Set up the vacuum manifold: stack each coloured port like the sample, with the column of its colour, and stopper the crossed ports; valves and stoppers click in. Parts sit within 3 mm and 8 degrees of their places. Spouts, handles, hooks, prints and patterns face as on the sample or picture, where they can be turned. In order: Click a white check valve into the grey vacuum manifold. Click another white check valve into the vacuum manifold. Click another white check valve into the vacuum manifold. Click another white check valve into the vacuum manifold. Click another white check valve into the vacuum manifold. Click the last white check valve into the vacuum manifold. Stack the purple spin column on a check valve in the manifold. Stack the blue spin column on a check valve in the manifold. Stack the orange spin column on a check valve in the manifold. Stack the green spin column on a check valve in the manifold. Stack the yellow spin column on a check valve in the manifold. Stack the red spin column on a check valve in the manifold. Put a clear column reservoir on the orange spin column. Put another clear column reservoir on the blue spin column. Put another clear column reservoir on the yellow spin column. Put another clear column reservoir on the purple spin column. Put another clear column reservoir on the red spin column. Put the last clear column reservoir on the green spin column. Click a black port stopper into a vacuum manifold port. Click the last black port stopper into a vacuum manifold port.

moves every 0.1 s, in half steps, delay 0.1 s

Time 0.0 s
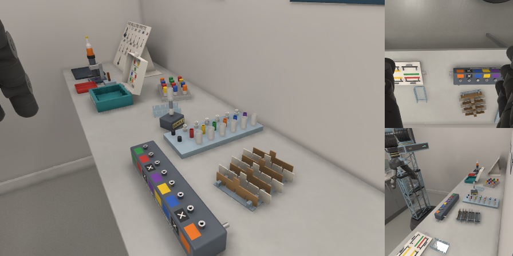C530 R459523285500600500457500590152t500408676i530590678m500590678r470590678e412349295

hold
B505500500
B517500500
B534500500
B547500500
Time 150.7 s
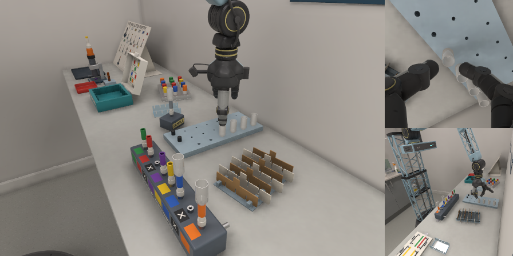C530 R523585418501600504519496598029t500473675i530623659m500525678r470623659e472414395

R500512500
R500526502
R498534501
R498532500
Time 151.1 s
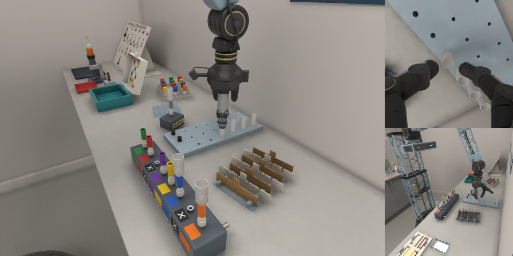C530 R523588418501600504519496598029t500473675i530623659m500525678r470623659e472416395

R499524498
R500516500
R500510500
hold
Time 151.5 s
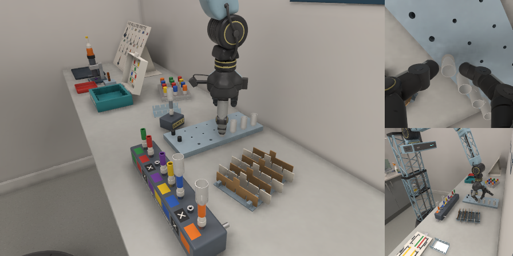C530 R523593418501600504519496598029t500473675i530623659m500525678r470623659e473421395

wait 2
R500500500t500502500i500502498m500497500r500502498
R500502500t500504500m500496500
Rm500496500
Rt500504500m500496500
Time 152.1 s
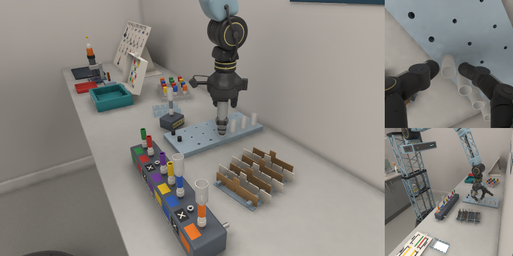C530 R523593418501600504519496598026t500474675i530622659m500523678r470622659e473422395

Rt500503500m500496500
R500496500t500503500m500496500
R500482500t500503499i500502498m500494498r500502498
R500466498t500508497i500499501m500486494r500499501
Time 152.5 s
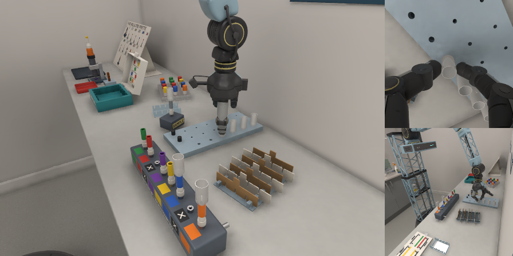C530 R523593418501600504519496598019t500478675i530622660m500520678r470622660e473422395

R496454491t500514495i500495504m500478490r500495504
R489450479t500514494i500492506m500478490r500492506
R476450457500504500500t500515494i500491507r500491507
R466452438500506500500i500492506r500492506
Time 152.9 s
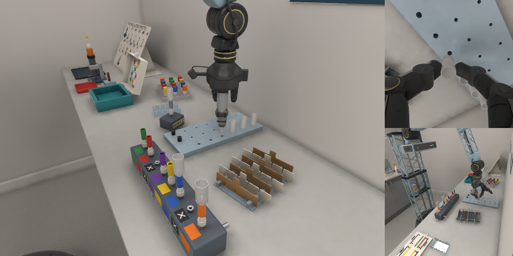C530 R522585416501600504519496598015t500479675i530617664m500518677r470617664e473413393

R456454421500508502500t500514495i500492505m500478491r500492505
R453456414500510502500i500496502r500496503
R452460412500512502500i500497502r500497502
R450460411500512500500i500494503r500496502
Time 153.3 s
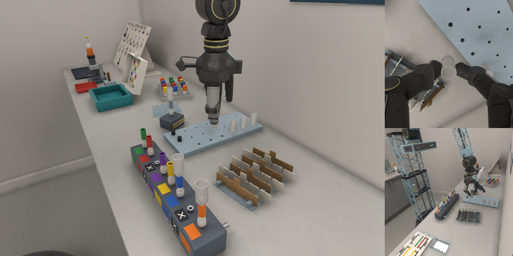C530 R514575401502600504524496597015t500479675i530607671m500518677r470608670e472399384

R450462409500512502500r500499501
R450462409500514502500i500496502r500499501
R450464409500514502500i500496502r500497501
R450464409500512500500i500496502r500500499
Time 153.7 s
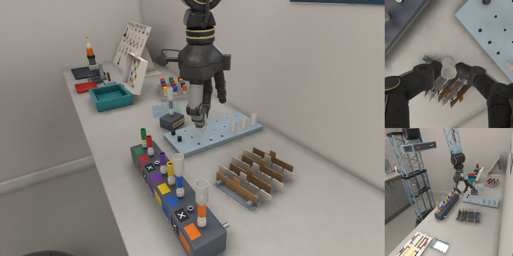C530 R504567383502600504533495594015t500479675i530601674m500518677r470607671e472387370

R448468409500510502500
R450472409500510502500
R455482417500510502500i500497501r500507496
R458494428
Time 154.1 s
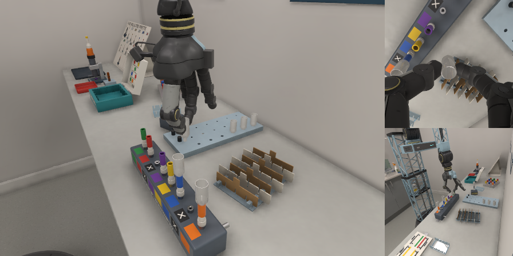C530 R494560364502600504540495591015t500479675i530598675m500518677r470601675e469378355

R471506452
R484516471500502500500
R494514490
hold
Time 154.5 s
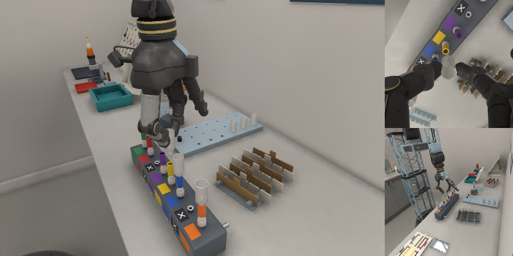C530 R487561352502600504543495590015t500479675i530595676m500518677r470606671e470378345

R500500500
hold
R500502500t500517493m500474488
R500508502t500521490m500468484
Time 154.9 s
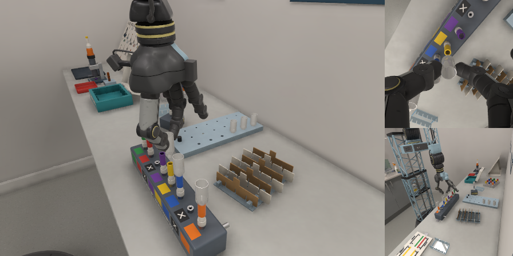C530 R487562352502600504543495590015t500479675i530595676m500518677r470607671e470378344

R498516501t500522490m500467483r500501499
R498518501
R500518500t500522490m500466483
R500514500
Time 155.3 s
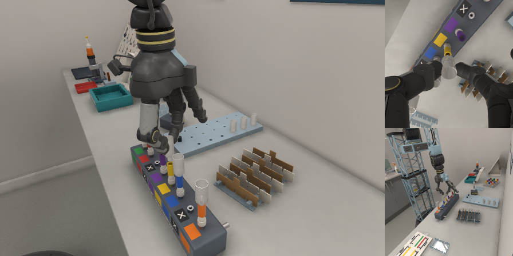C530 R487564352502600504544495590014t500480674i530595676m500518677r470605672e471381345

R500514500i500499500
R500516500
R500518500
R498520500
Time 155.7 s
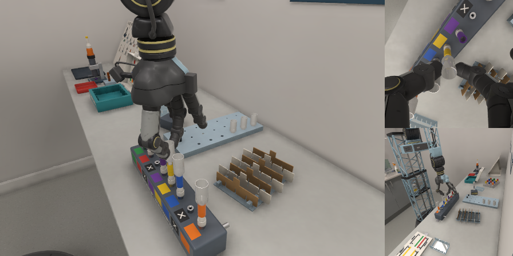C530 R487567352502600504544495590014t500480674i530594676m500518677r470603673e472384345

R498520500
Rt500523490m500464482
hold
hold
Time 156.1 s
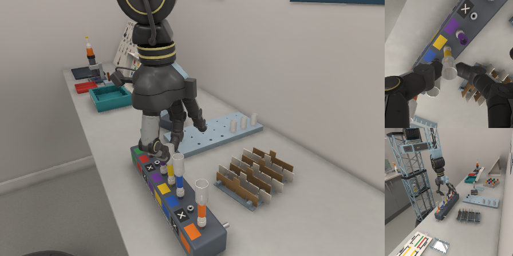C530 R487569352502600504544495590014t500481674i530594676m500518677r470603673e473385345

R500506500t500517493m500472487r500504498
R500504500t500506498m500490497r500501499
R500504500t500499500m500500501r500499500
Rm500501500r500499501
Rt500499500
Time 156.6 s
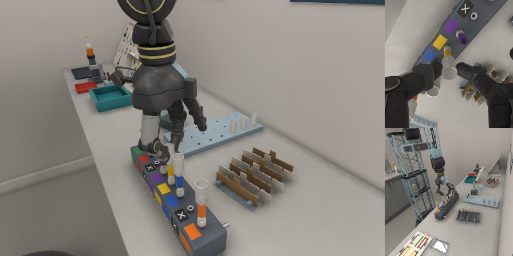C530 R487569352502600504544495590017t500479674i530594676m500520678r470603673e473385344

R500498500m500500499
R500478500t500497500i500504498m500502500r500502499
R501458502t500497500m500503500
R509446515t500497500
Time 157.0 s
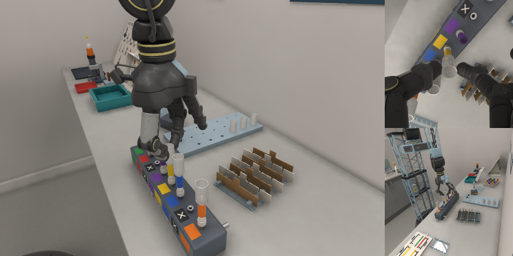C530 R487567352502600504544495590021t500477674i530595675m500521677r470605672e473384345

R518450529500498502500i500511494r500507495
R535468552498496501500t500498501i500519489m500501500r500512491
R548486572498494500500t500498501m500501500r500510493
R553504585500492500500i500513491r500515488
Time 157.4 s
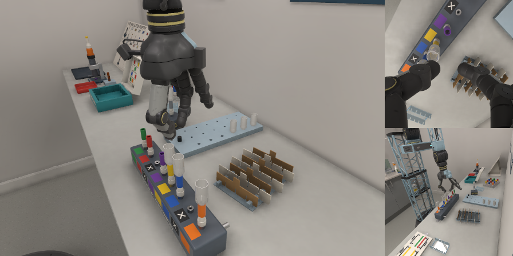C530 R492558360502600504542496591025t500475675i530610668m500523677r470610669e469376350

R557512588500492500500i500510492m500501501e506526576
R557518586500492500500i500508493e506530578
R559522589500490500500i500506496e507538572
R557526588500488500500r500505496e507542564
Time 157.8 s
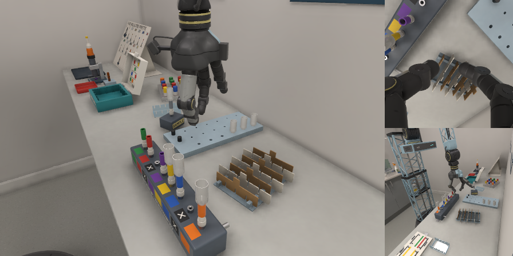C530 R503561378501600504536496593028t500474675i530622659m500525678r470620661e469380366

R557526586500488498500i500502499e506544561
R557526586500490498500
R555528586500490498500
R555530586500488498500
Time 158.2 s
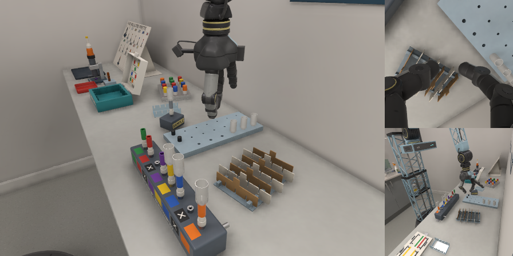C530 R515566396501600504529496596028t500474675i530625657m500525678r470624657e470390379

R556532584500490498500
R556534584502490499500
R552540581502492499500
R543548566500494498500
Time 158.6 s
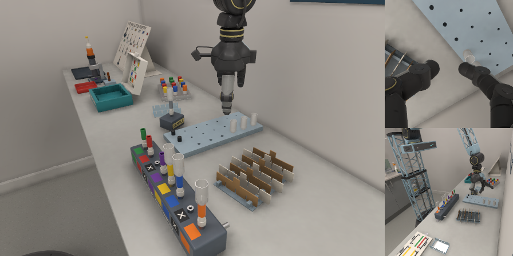C530 R527573414501600504522496598028t500474675i530625657m500525678r470625657e471402389

R533552551500494498500
R520546530
R510536511
R504520501
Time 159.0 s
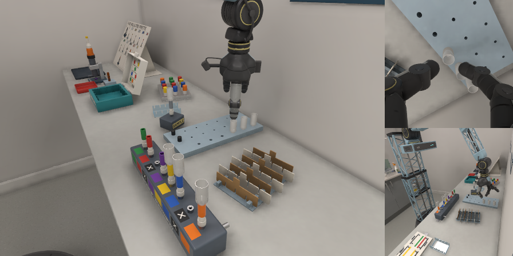C530 R533583423500600504519496598028t500474675i530625657m500525678r470625657e472417395

R500506500
hold
hold
R498514500
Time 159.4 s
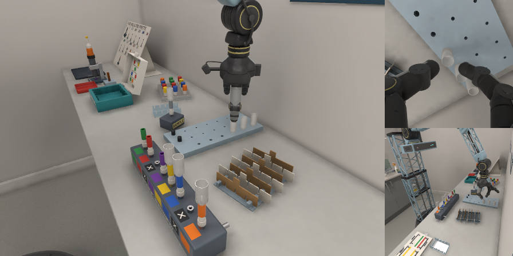C530 R533585423501600504519496598028t500474675i530625657m500525678r470625657e473420395

R498526500
R498534500
R500530500
R498524500
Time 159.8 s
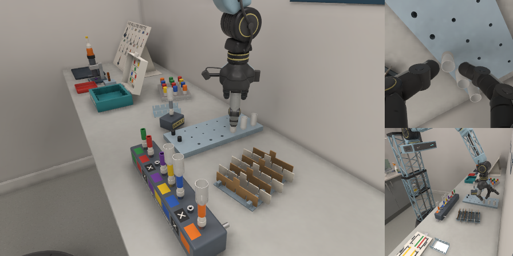C530 R533590423501600504519496598028t500474675i530625657m500525678r470625657e473423396

R500518500
R502508500
hold
hold
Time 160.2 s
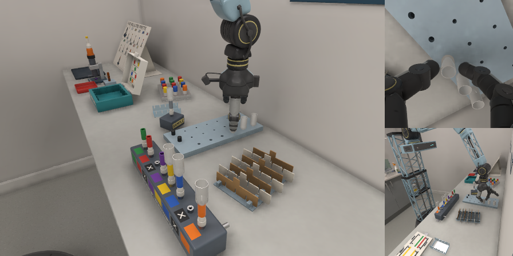C530 R533593423501600504519496598028t500474675i530625657m500525678r470625657e473427396

R500502500t500500501m500498500
Rt500504501m500494500
R500502498
Rt500505500m500495500
Rt500503499m500496499r500499500
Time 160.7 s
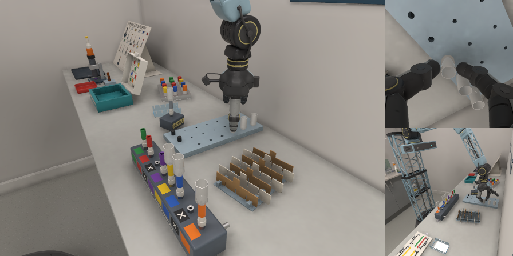C530 R533593423501600504519496598021t500476676i530625657m500520678r470625657e473428395

R498498500t500508497i500497503m500487495r500496503
R500484500t500514495i500493506m500479491r500493506
R498466500t500514494i500491508m500478490r500492506
R494452492t500515495i500492506r500492506
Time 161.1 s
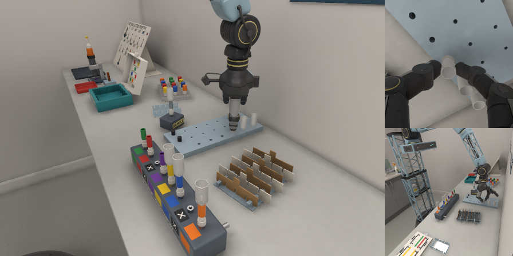C530 R533592423501600504519496598016t500478676i530622659m500517678r470621660e473427395

R486450482t500514495i500492506m500479491r500492506e494444499
R470450462500504502500i500492506m500478491r500492505
R454452443500506502500i500492505r500492505
R440454427500508500500i500492505m500479491r500492505
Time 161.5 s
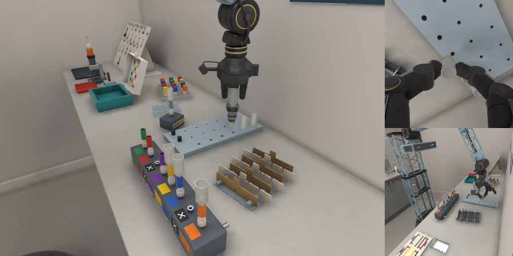C530 R529583419501600504519495598015t500479675i530612667m500517677r470611667e472415394

R432456417500510500500t500513495i500496503r500492505
R430458417500512502500i500494503m500480492r500492505
R430458415500512502500i500496502r500491504
R428460414500512502500i500501499r500493503
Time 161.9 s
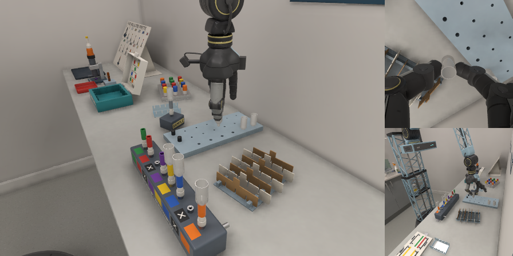C530 R516573403502600505526495596015t500479675i530606671m500518678r470602673e472398385

R428460414500514502500
R428462414500514502500
R428464414500512502500
R426468414500512502500
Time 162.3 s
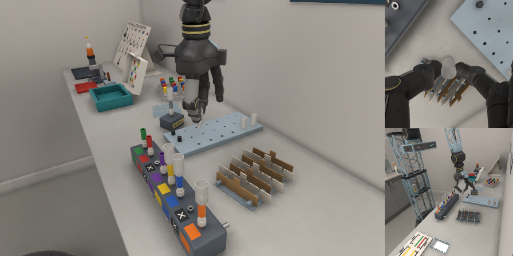C530 R502565386503600505535495593015t500479675i530602674m500518678r470595676e470385373

R428472414500510502500
R435484422500508502500
R446494435500506502500
R463508456
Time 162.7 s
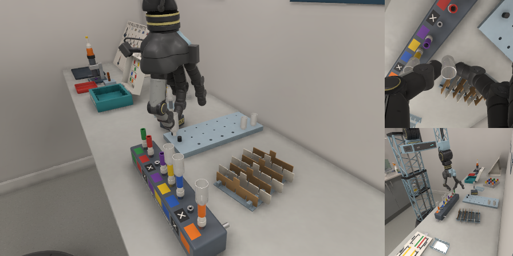C530 R487559368503600504542495591015t500479675i530602674m500518678r470595676e468376359

R479516476
R490514491t500512495
R499504498498500501500
R500500500
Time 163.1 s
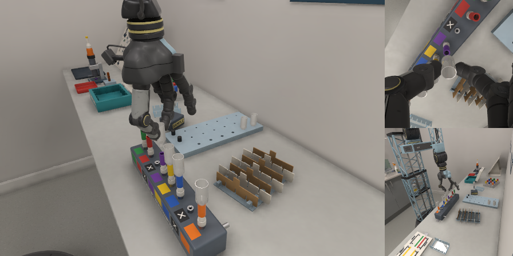C530 R482562362502600504543495590015t500479675i530602674m500518678r470595676e469378353

hold
hold
Rt500513495m500479491
R500504500
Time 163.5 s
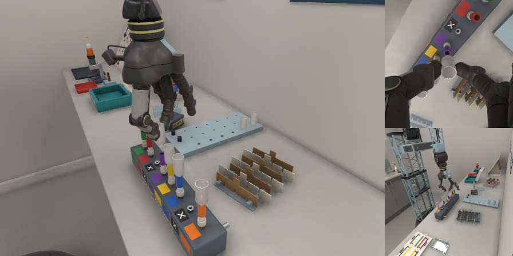C530 R482562362502600503543496590015t500479675i530602674m500518678r470595676e469378355

R500514500
R500520500
R500520500
R500516500
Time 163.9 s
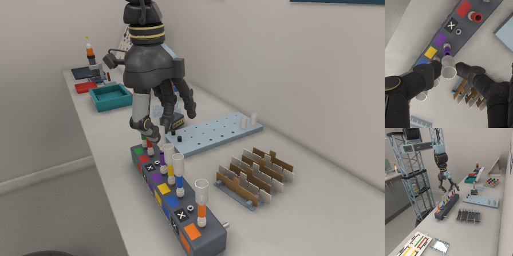C530 R482564362502600503543496590015t500479675i530602674m500518678r470595676e471380355

R500514500
R500514500
R500518500
R498520500m500478491
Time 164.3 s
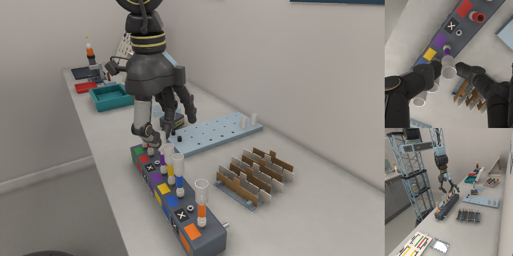C530 R482567362502600503543496590015t500479675i530602674m500518677r470595676e472383355

R498520500t500514495
R500518500m500476490
Rt500515495
hold
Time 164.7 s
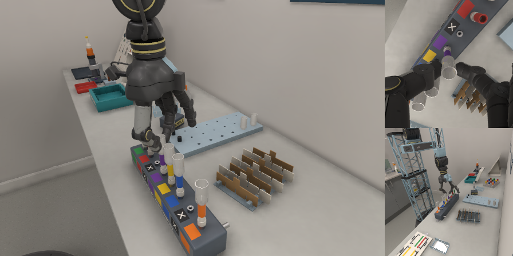C530 R482570362502600503543496590015t500480675i530602674m500517677r470595676e473385355

hold
R500504500t500511496i500504497m500482493
R500502500t500504499i500502499m500494498
Rt500499500i500501500m500500501
Rm500501500
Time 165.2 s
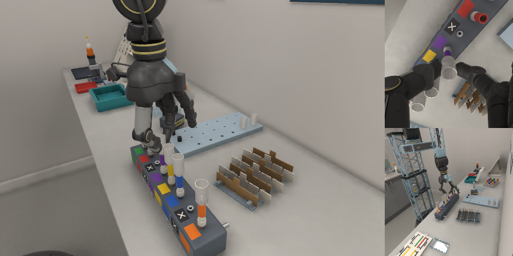C530 R482570362502600503543496590016t500479675i530602674m500518678r470595676e473385355

Rt500499500
R500498502t500499500i500499500m500500499
R500478502t500497500i500504498m500503500r500505498
R500456502t500495500i500503499m500505500
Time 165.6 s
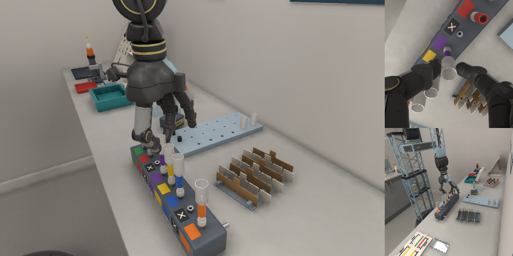C530 R482570362502600503543496590019t500477676i530602674m500520678r470595676e473386355

R505440505i500501500m500504500
R511438513500498500500t500498500i500504498r500505497
R531446532500492500500i500509494r500514491
R549460551500486500500i500511492m500501500r500518489
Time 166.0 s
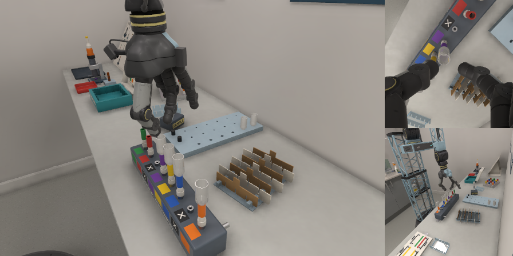C530 R484558364502600504542496591027t500473676i530606671m500524678r470602673e468375356

R562484567500482500500i500515488r500518488
R565506572500482502500i500511491r500511492
R566522574500480502500i500510492r500507494e512538552
R569528573500478500500i500509492e514544551
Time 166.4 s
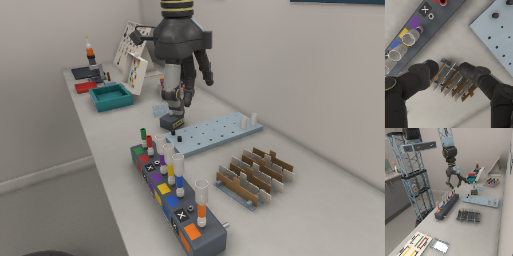C530 R496555377501600504531496595028t500473676i530617664m500525678r470621660e466374365

R565534572502476499500e516550545
R565536570502476499500e517554539
R563538569500474498500i500504496r500501499e518558535
R563538569500474498500i500505496e517560533
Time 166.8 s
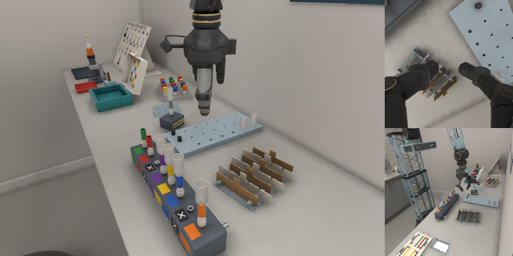C530 R510562392500600504514496599028t500473676i530621660m500525678r470624658e469384375

R563538571500476498500e517566531
R563540569500476498500i500503497e516568529
R563538569500476498500e514568528
R563540569500478500500e512574528
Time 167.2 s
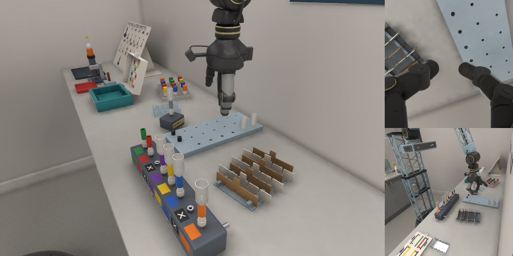C530 R523571407500600504495496600028t500473676i530625657m500525678r470625657e473398382

R563538569500480498500e512580528
R561540569502482499500e508582527
R558536566502484499500e506582526
R550534556500488498500e503576521
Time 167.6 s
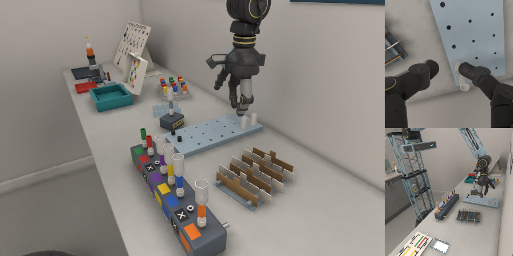C530 R536579421498600504481496598028t500473676i530625657m500525678r470625657e475414388

R536530540e500560516
R519526521500498498500e498540510
R508514508
hold
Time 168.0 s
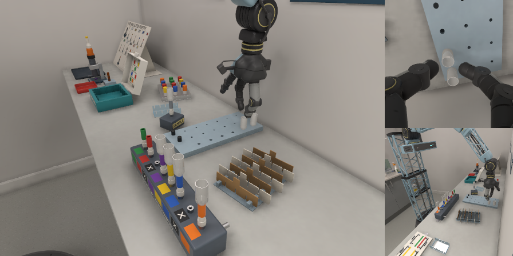C530 R542584429499600504477496597028t500473676i530625657m500525678r470625657e475428391

R500500500
hold
R500502500
R500512498
R500524498
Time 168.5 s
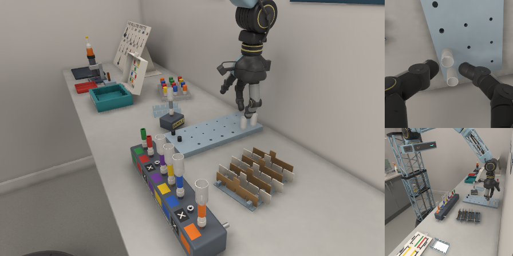C530 R542585429499600504477496597028t500473676i530625657m500525678r470625657e475429392

R500532498
R502530500
R500526500
R500518500
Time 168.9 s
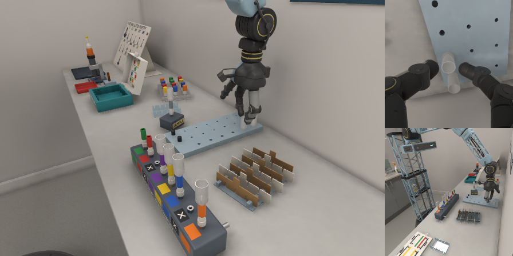C530 R543591429499600504477496597028t500473676i530625657m500525678r470625657e475434391

hold
hold
hold
hold
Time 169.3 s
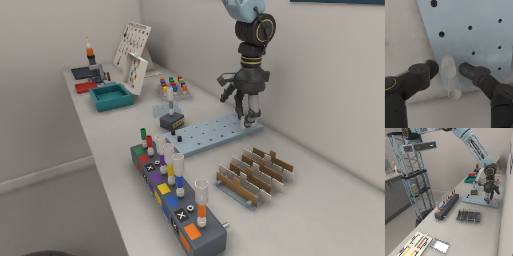C530 R543593429499600504477496597028t500473676i530625657m500525678r470625657e475437392

R500502500t500501500m500499500
Rt500504500m500496500
R500502500
Rt500504500m500496500
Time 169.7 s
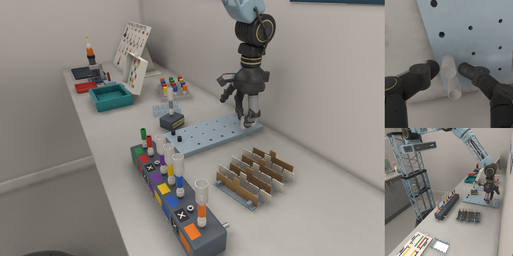C530 R543593429499600504477496597025t500475676i530625657m500523678r470625657e475437392

Rt500504500m500496500
R500496500t500503499i500499501m500496499r500499501
R500482500t500508497i500494505m500487495r500494505
R499466498t500514495i500493506m500478491r500493506
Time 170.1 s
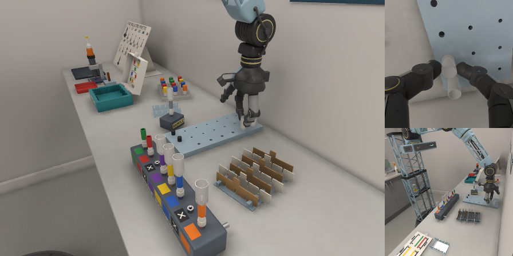C530 R543593429499600504477496597019t500478676i530625657m500520678r470624657e475437392

R491454494t500515494i500493506m500477490r500492506
R479452486i500492506r500492506
R460452472t500515494i500492506r500492506
R438454458i500492506m500478491r500492505
